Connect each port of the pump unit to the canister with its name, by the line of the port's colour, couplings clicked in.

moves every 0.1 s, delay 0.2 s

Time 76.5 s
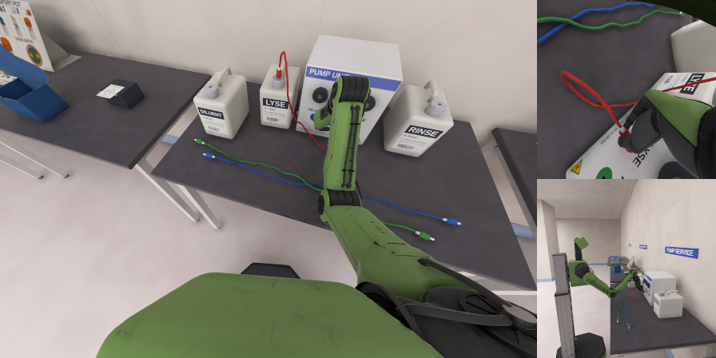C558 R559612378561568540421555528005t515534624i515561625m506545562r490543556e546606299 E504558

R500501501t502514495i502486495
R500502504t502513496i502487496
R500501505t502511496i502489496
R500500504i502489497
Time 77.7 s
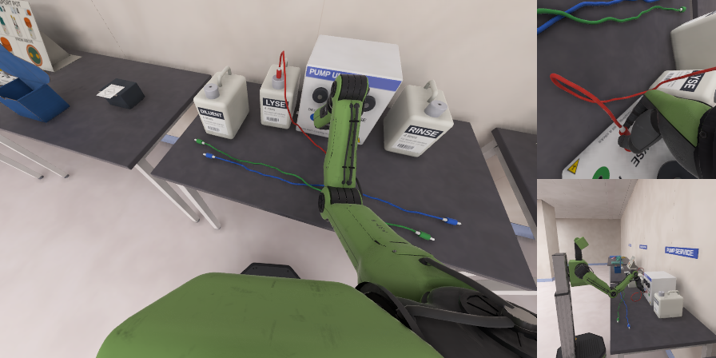C558 R559612381561568539421555528004t515534624i516561626m506545562r490543556e546605301 E504558

Rt502517494i502484494
Rt503520493i503480493
Rt503522491i504477491
R501500502t503524490i504476490
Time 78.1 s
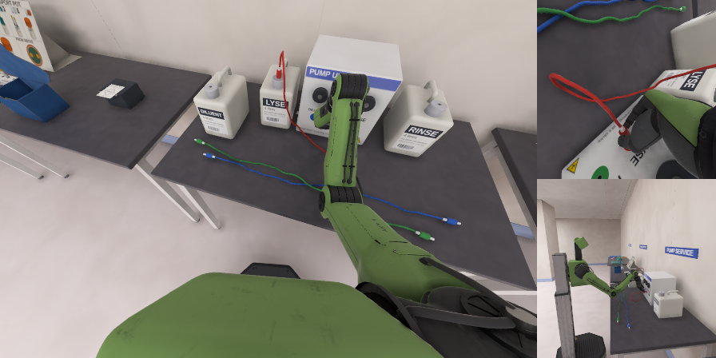C558 R559612381561568539421555528004t515534624i515561626m506545562r490543556e546605301 E504558

R501500503
R501501504t502522491i500477490
R500502505t502524490i497475489
hold
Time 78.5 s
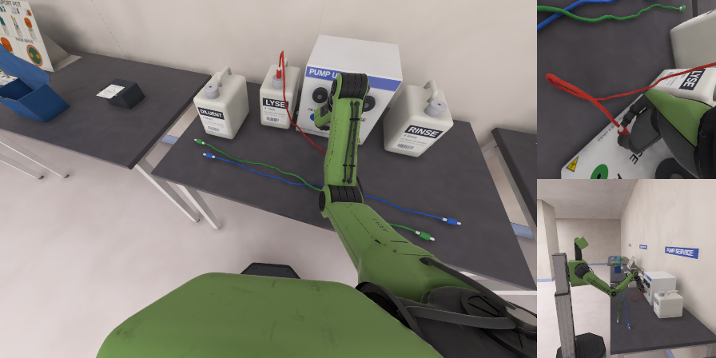C558 R560612382562568540421555528003t517535624i524560626m506545562r490543556e547604301 E504558

R500500505t502523491i502476490
Ri504477491
Rt502522491i504478491
R502500503
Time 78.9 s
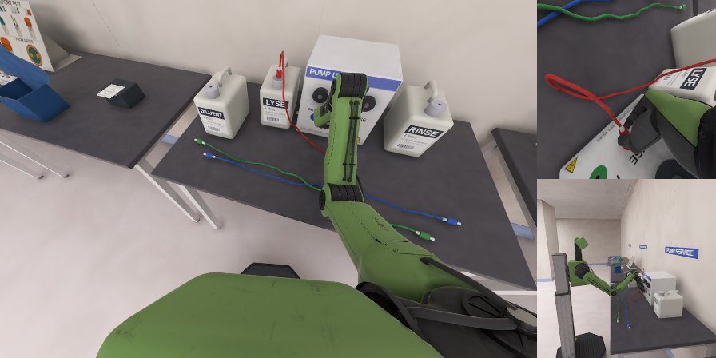C558 R560612383561569539421555528003t516535624i516561626m506545562r490543556e547604302 E504558

Rt502521492i504479492
R501500502500500500500
R501500502t501519493
Rt500509497i500491497
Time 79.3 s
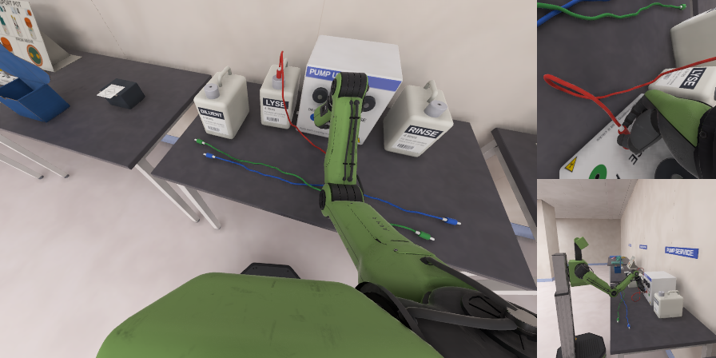C558 R560612383562568539421555528004t517535624i518561626m506545562r490543556e547603302 E504558

R501500501t500499500i500501500
Rt500498500i500502500
Rt500497500i500502500
Rt500497500i500503500
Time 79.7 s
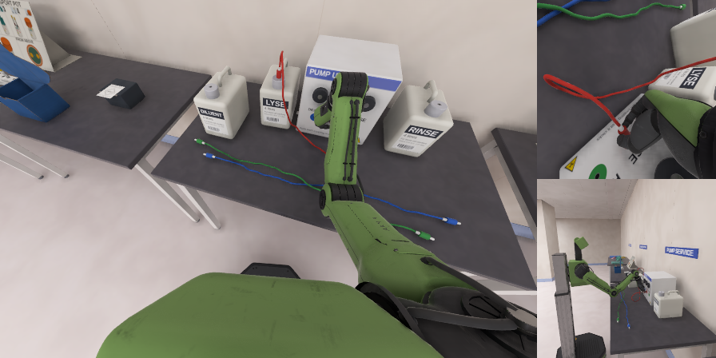C558 R560612383562568539421555528006t517533624i518563626m506545562r490543556e547603302 E504558

Rt500497500i500503500
R497500495
R494501487500499501500t499499500i499501500m500499503r500499502
R494501487t499499500i498500499m500499506r500499505
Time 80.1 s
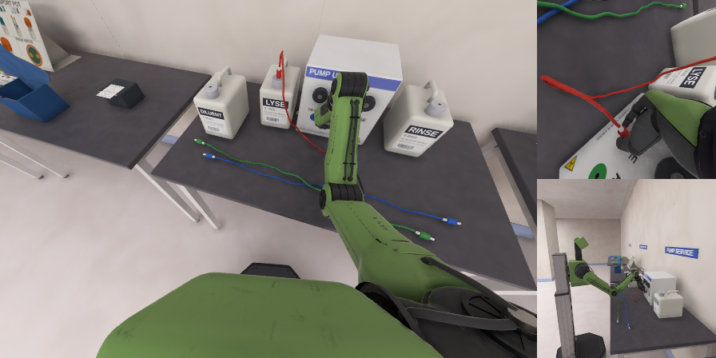C558 R559612382561568539421555528011t517529624i518566626m506545562r490543556e546604301 E504558

R497501492r500499505
R499500497t499499500m500500506r500499505
Ri499500500m500500502r500499505
Rm500500502r500499504
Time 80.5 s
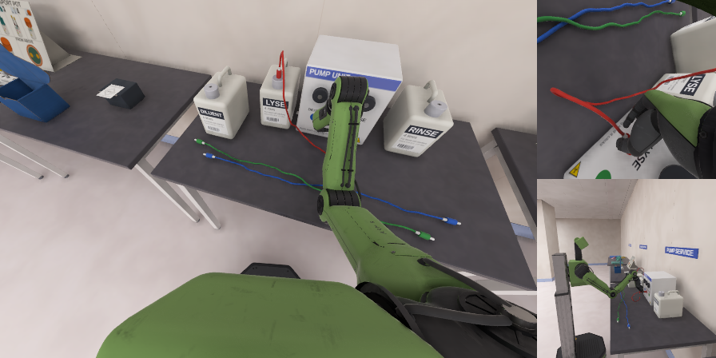C558 R558612379561569540421554527012t516528624i516566625m506544569r490541562e546606299 E504558

R500500499m500500502
Ri499499500
Rm500500502r500500501
Rm500500502
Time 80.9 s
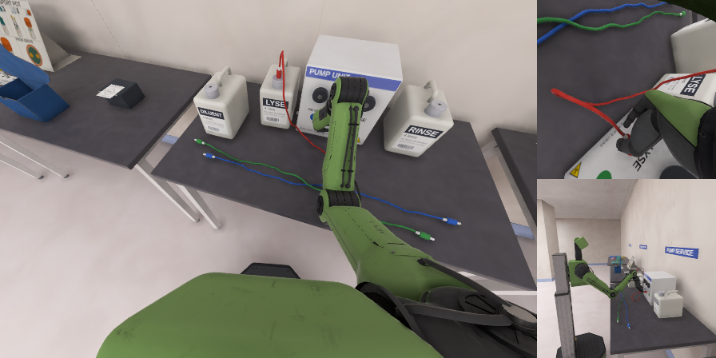C558 R558612378561569540421554527012t516528624i516567625m506544571r490540565e546606299 E504558

Rt499504500i500495500m500500503
Rm500500502
Ri500495500
Rt500503500i501495500
Rt500503500
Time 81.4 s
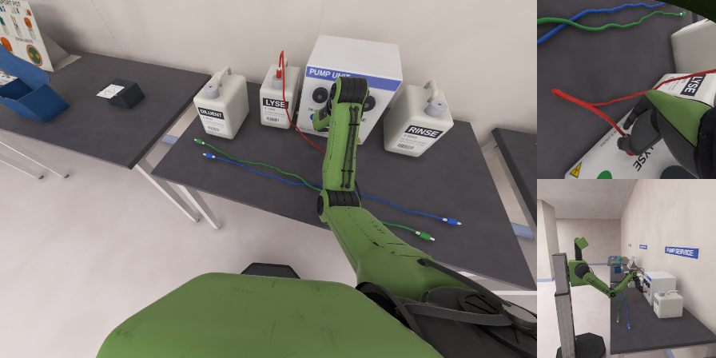C558 R558612378561569540421554527006t515532624i515562625m506543574r490540566e546607299 E504558

Rt500503500
Ri500497499
Rt501510497i501489496m500500498r500500498
Rt502518493i503481492m500500497r500500497
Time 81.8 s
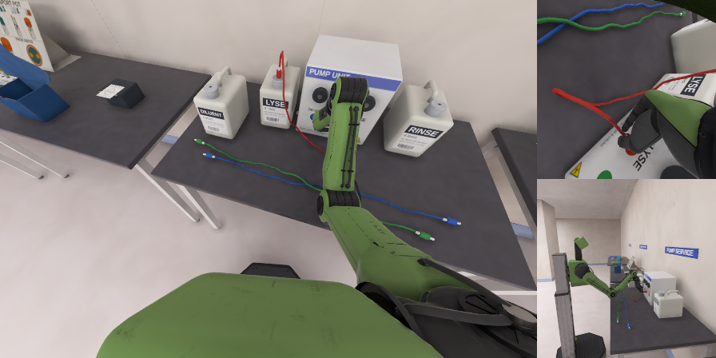C558 R558612378561569540421554527002t515534624i516557625m506543574r490540566e546607299 E504558

Rt502518493i503482493m500500497
Ri503484493m500500497r500500497
Rm500500497r500500497
Rt501515495i503486494m500500497
